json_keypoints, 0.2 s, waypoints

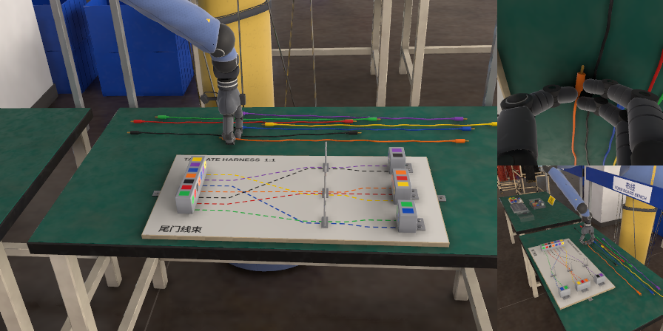R 361 -405 2, 0 1 -100, -68 73 1, 3, tips 0 -15 158, 15 13 159, -15 6 160. Base. Camera 1666 -1317 882, -68 51 -52, 62 78 -6
{"arm": {"points": [361.5, -405.6, 121.6, 368.8, -413.1, 1.6, 353.5, -396.6, 1.7], "thumb": [0.0, -15.4, 157.9], "index": [15.2, 13.3, 158.8], "middle": [-15.2, 5.9, 159.5]}, "base": [0.0, 0.0, 0.000]}

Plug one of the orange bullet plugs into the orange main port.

{"arm": {"points": [360.9, -406.3, 120.3, 367.5, -413.2, 0.2, 353.8, -398.5, 0.3], "thumb": [0.0, -3.4, 151.9], "index": [15.2, 4.3, 154.8], "middle": [-15.2, -3.1, 154.6]}}
